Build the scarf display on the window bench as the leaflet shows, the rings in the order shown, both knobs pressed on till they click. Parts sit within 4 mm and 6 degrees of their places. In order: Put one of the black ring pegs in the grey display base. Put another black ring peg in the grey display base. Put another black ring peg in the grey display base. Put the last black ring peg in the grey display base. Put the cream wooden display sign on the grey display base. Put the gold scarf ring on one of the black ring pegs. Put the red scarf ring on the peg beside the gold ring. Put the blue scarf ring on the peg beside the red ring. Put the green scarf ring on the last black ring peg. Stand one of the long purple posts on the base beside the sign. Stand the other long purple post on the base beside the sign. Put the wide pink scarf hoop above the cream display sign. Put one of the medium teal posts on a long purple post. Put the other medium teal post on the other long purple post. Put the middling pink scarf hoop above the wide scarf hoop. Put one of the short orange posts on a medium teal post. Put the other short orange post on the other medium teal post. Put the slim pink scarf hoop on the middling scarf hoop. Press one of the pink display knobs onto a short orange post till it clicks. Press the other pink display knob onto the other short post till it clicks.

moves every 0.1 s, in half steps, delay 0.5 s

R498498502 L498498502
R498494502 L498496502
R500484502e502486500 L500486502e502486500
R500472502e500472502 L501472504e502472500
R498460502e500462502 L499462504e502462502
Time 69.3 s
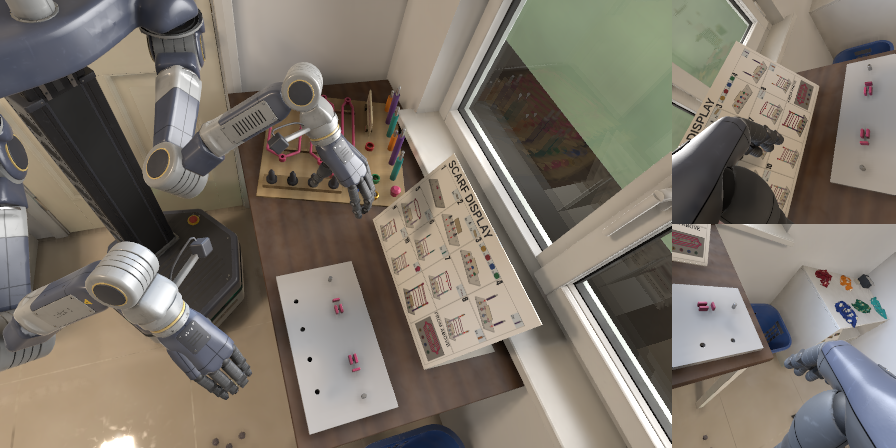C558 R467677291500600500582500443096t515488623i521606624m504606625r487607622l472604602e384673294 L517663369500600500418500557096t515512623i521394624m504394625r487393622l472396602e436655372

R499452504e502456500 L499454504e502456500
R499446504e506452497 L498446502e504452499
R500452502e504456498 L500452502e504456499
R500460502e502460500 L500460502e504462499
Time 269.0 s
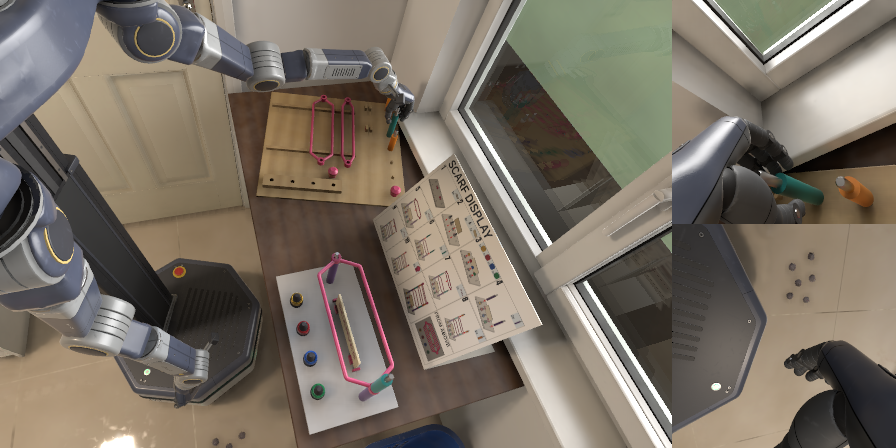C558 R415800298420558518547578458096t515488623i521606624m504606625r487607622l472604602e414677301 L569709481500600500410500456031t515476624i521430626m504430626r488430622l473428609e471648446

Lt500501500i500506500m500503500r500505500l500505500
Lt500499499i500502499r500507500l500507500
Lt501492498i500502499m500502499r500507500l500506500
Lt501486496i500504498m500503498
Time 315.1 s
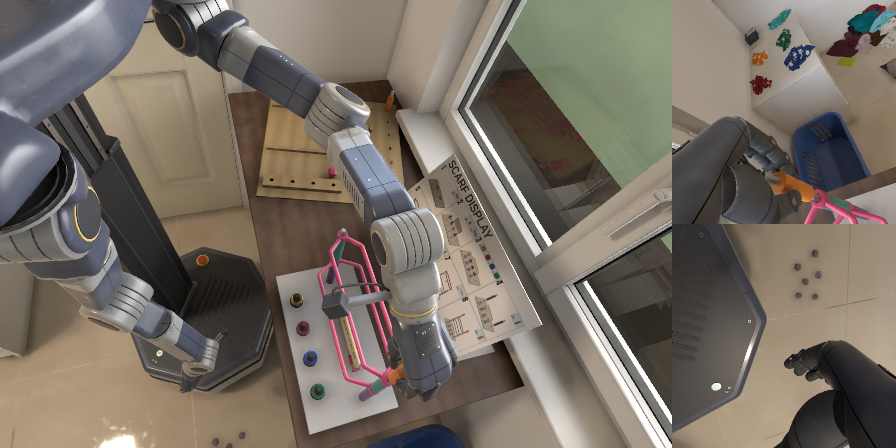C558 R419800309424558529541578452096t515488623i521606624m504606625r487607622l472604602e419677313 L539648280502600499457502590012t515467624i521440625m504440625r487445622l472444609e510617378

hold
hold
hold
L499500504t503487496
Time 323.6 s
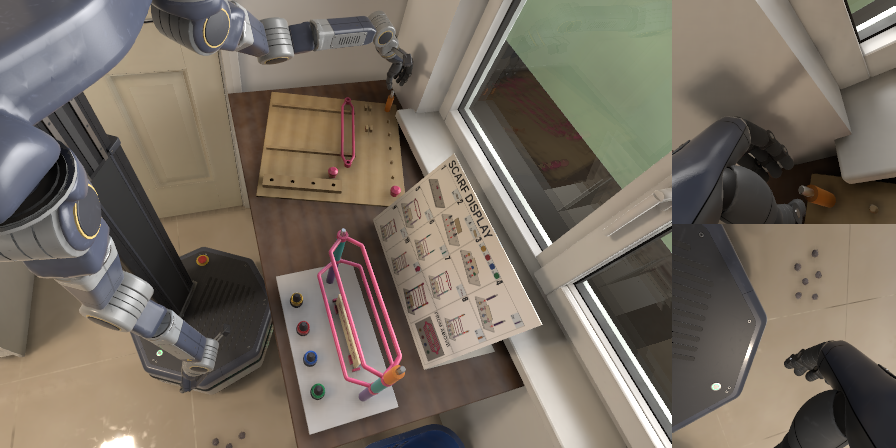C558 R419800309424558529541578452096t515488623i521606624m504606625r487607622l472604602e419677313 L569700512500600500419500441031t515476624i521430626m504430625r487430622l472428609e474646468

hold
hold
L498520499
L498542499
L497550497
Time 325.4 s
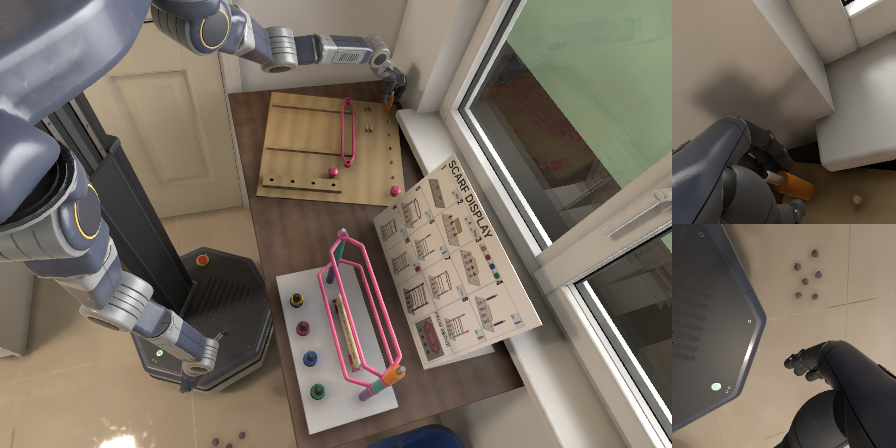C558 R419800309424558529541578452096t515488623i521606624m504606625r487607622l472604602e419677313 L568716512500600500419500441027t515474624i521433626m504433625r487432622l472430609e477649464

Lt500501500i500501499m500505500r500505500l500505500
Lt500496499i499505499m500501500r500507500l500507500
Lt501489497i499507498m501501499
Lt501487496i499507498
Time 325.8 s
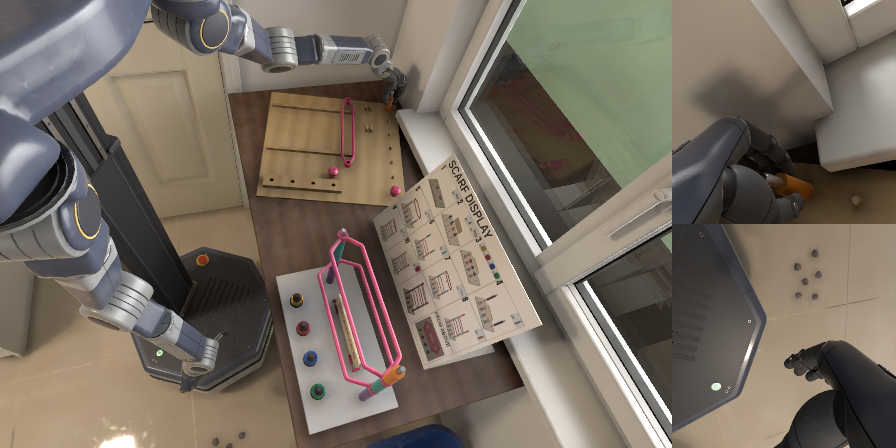C558 R419800309424558529541578452096t515488623i521606624m504606625r487607622l472604602e419677313 L569716511500600500419500442016t515470624i521439626m504438625r487438622l472436609e477649464

hold
L498496499t501489497i500508497m500503498
L498490499m500504498
L498484499
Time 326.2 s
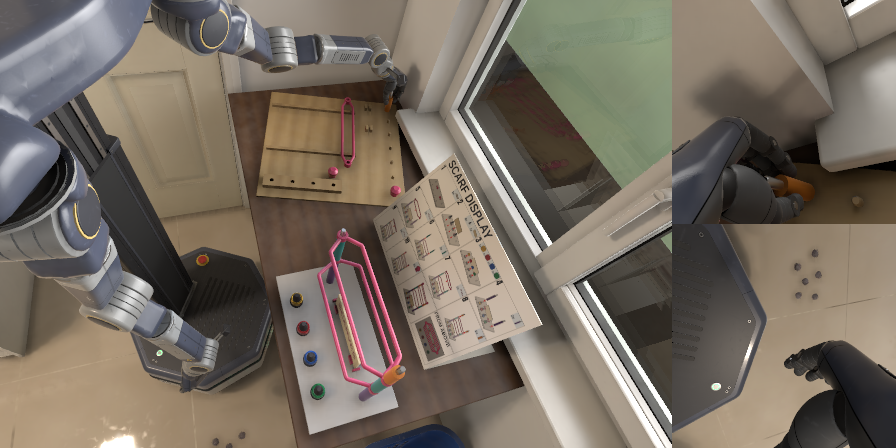C558 R419800309424558529541578452096t515488623i521606624m504606625r487607622l472604602e419677313 L569716512500600500419500442014t515471625i521441626m503442626r487444622l472443609e477649464

L497482497
L499482498t502489497
L499488498t502488497
hold
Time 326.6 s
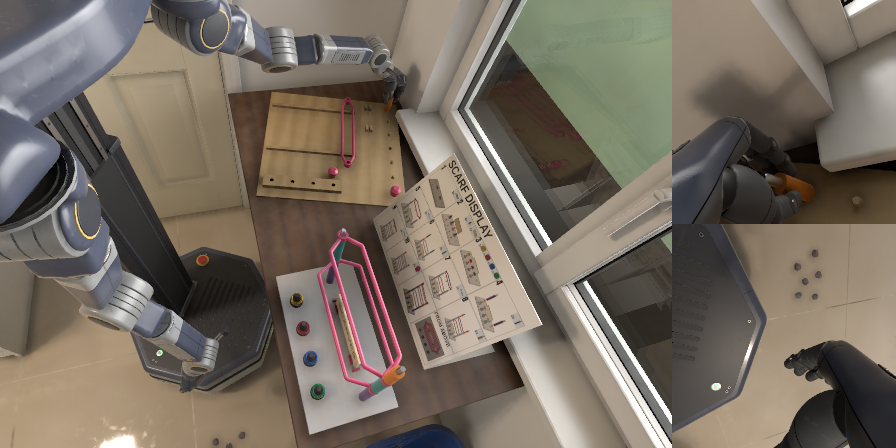C558 R419800309424558529541578452096t515488623i521606624m504606625r487607622l472604602e419677313 L569716512500600500419500442012t515468624i521441626m504440626r487447622l472446609e477649464

Li499509497
Lm500504498
L497492497t502487496
L495472488500504500500e487498511
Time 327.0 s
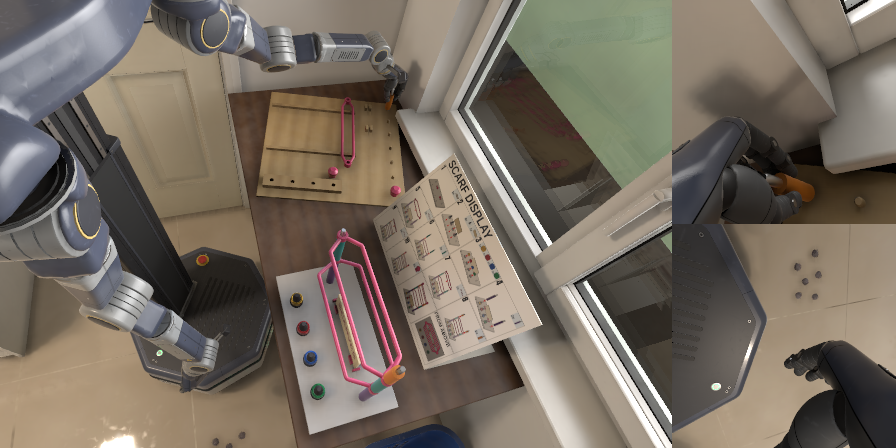C558 R419800309424558529541578452096t515488623i521606624m504606625r487607622l472604602e419677313 L569713511500600500419500442012t515468624i522441626m504441625r487448622l472446609e476649465

L493450473500510500500e474500514
Re500500500 L490442445500516500500t502486496i499510497e465514507
L485446419500518500500e461524498
L482452408499520502500e463524492
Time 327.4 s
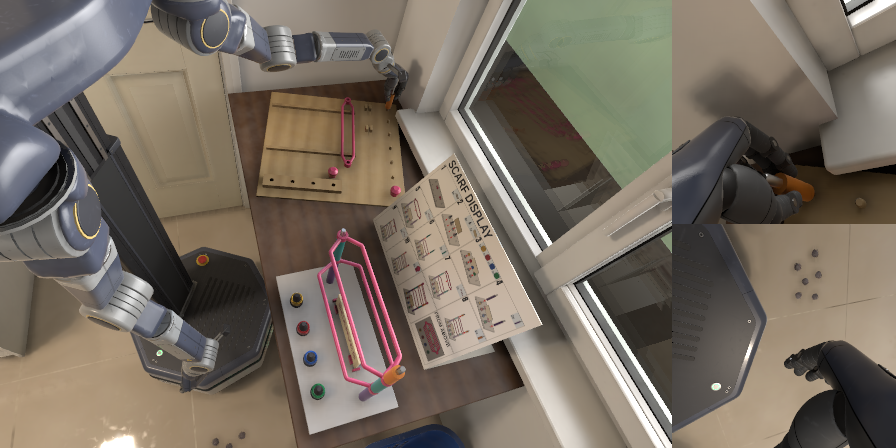C558 R419800309424558529541578452096t515488623i521606624m504606625r487607622l472604602e419677313 L568712511500600500419500441012t515468624i522441626m504441625r487448622l472446609e476649465

L483458404499522502500e470522490
L483462404500524500500e476520489
L483462404498524501500e480516490
L481460404498524501500e486512492
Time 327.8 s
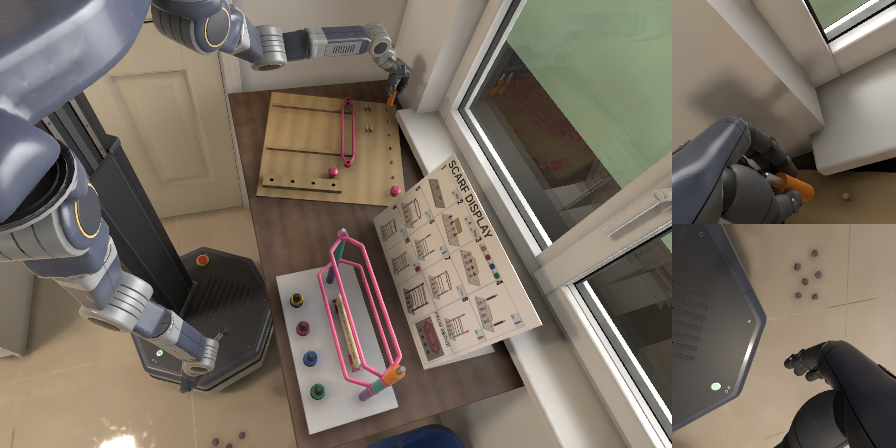C558 R419800309424558529541578452096t515488623i521606624m504606625r487607622l472604602e419677312 L567702503500600500414500449012t515468624i521441626m504441625r487448622l472446609e470650467

L481460402499526502500e489508493
L481462402499526502500e496506493
L483462402500526500500e502504494
L483462402500526500500e507500498
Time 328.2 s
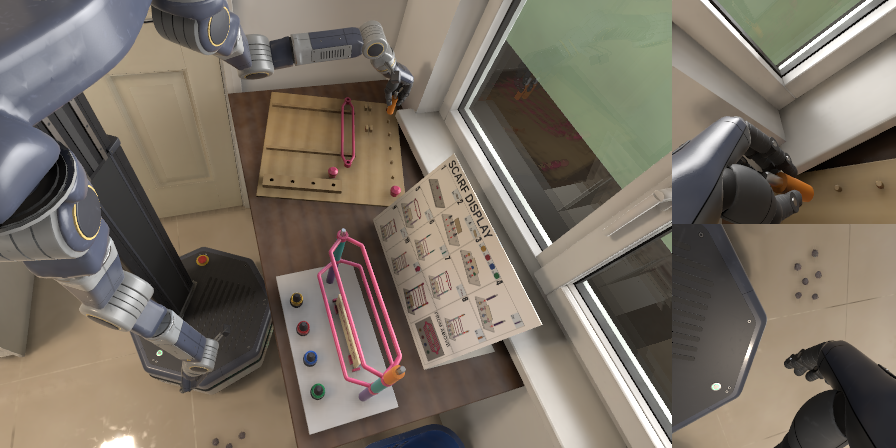C558 R419800309424558529541578452096t515488623i521606624m504606625r487607622l472604602e419677313 L563692479500600501406500466012t515467624i521441626m504441625r487448622l472446609e462656464

L483460404498526501500
L482460406498526501500
L481462404499528502500
L481462404500528500500e528488504
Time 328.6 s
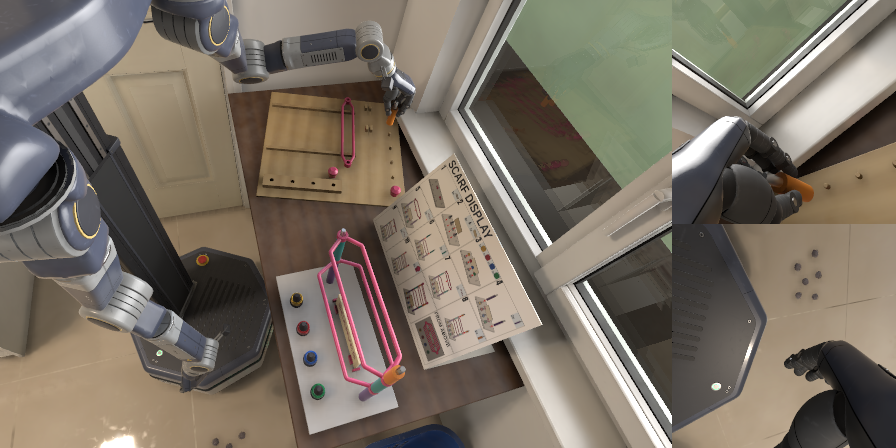C558 R419800309424558529541578452096t515488623i521606624m504606625r487607622l472604602e419677312 L559684458500600501401500485012t515467624i521441626m504441625r487448622l472446609e460658462

L483460404500526500500
L482460406499526502500
L480460405499526502500
L482460406500526500500e551478495
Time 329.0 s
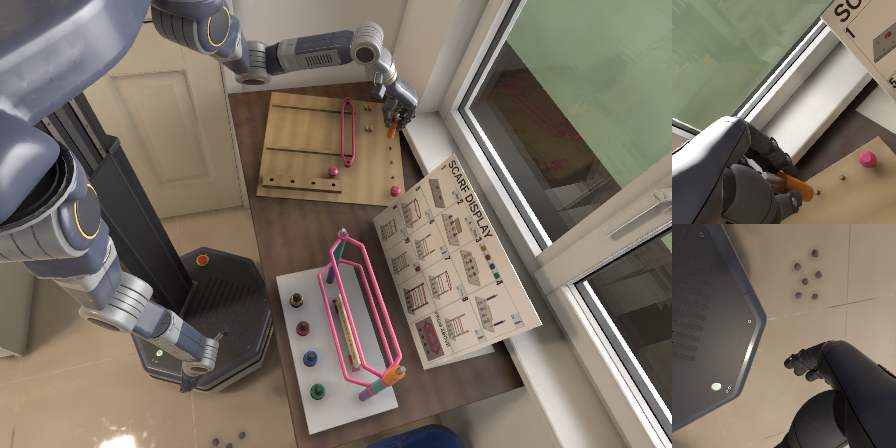C558 R419800309424558529541578452096t515488623i521606624m504606625r487607622l472604602e419677312 L556676439500600501400500503012t515467624i521441626m504441625r487448622l472446609e462658462

L483462404498526499500e556474492
L480462405500526500500e560474485
L480460405500524500500e564472478
Re500498492 L482460406500524500500e566468472
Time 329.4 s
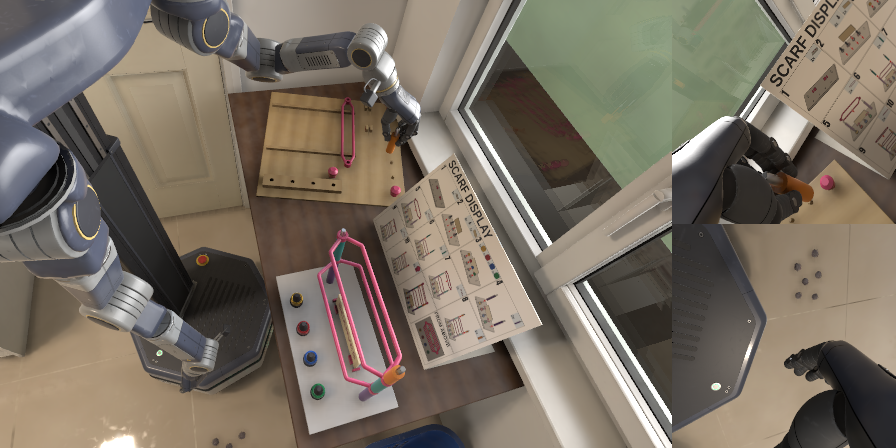C558 R419800309424558529541578452096t515488623i521606624m504606625r487607622l472604602e419677313 L552668418499600501403499523012t515467624i521441626m504441625r487448622l472446609e470655462

L482462406498524499500e563466465
L483462404498522501500
L482462406499522502500
L482460406500522500500
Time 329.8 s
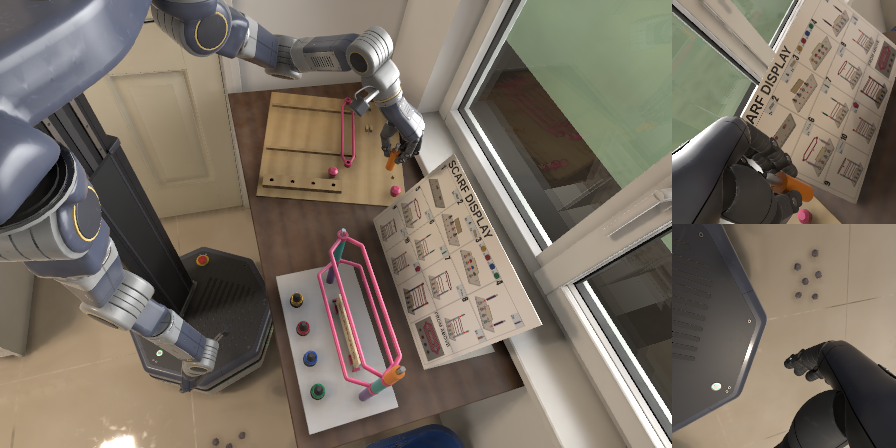C558 R419800309424558529541578452096t515488623i521606624m504606625r487607622l472604602e419677314 L549659396500600502409499542012t515467624i521441626m504441625r487448622l472446609e482650459

L482462408500520500500
L484468421498516499500e543464449
L486474438498512499500
L491484466
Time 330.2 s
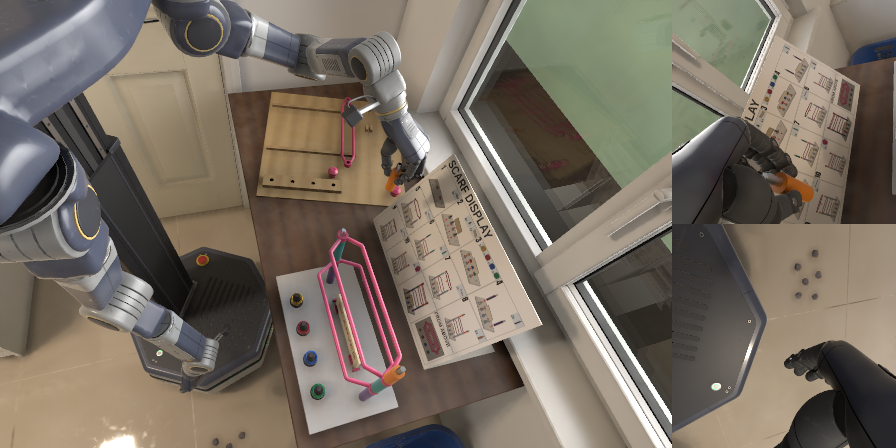C558 R419800309424558529541578452096t515488623i521606624m504606625r487607622l472604602e419677313 L545650372499600502420498559012t515467624i521441626m504441625r487448622l472446609e501640449

hold
hold
hold
hold
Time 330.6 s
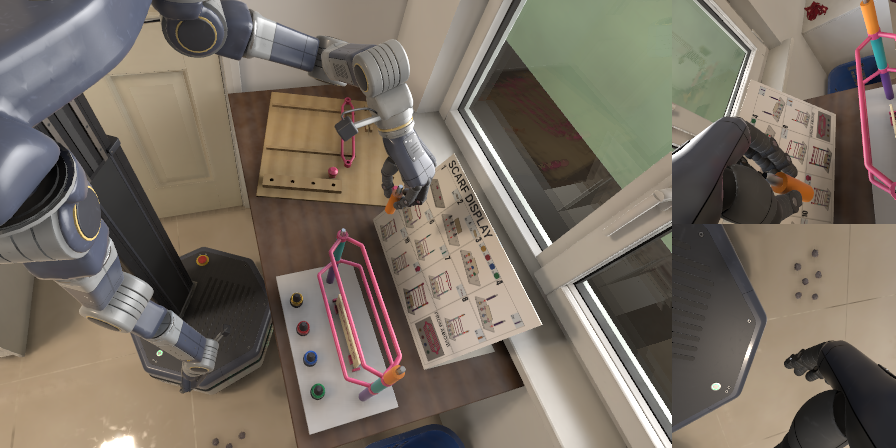C558 R419800309424558529541578452096t515488623i521606624m504606625r487607622l472604602e419677313 L542643356499600502427498569012t515467624i521441626m504441625r487448622l472446609e509634439

hold
hold
L498500501
hold
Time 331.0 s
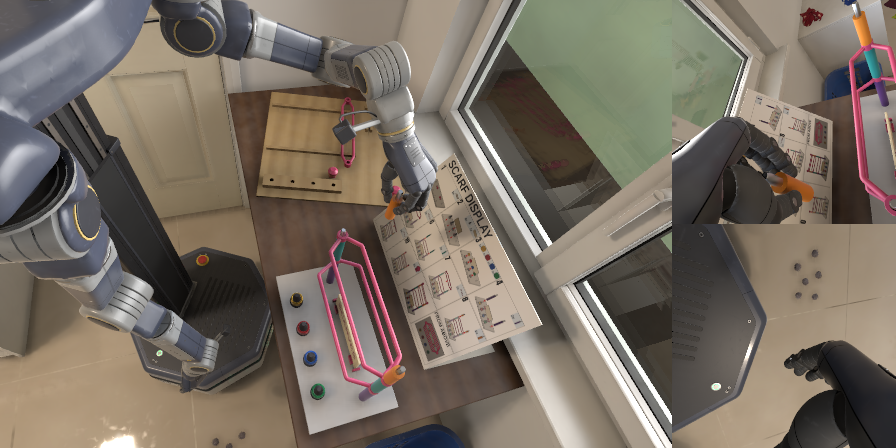C558 R419800309424558529541578452096t515488623i521606624m504606625r487607622l472604602e419677313 L541642353499600501428498570012t515467624i521441626m504441625r487448622l472446609e511632436

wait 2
B496498500
L498498501 B485492500
B472485500
B463480500
B462479500
B469482501
